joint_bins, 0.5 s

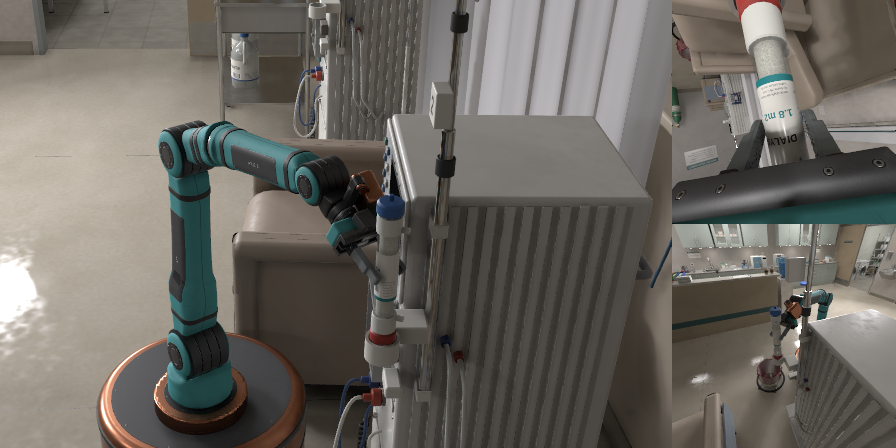R joints -33 -4 83 0 37 0, 682 398 1277, 75 48 -46, -54 84 0, 49. Camera 2075 161 2193, -86 9 -50, 8 100 3

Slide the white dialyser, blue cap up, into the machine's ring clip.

128 127 134 128 123 128 90
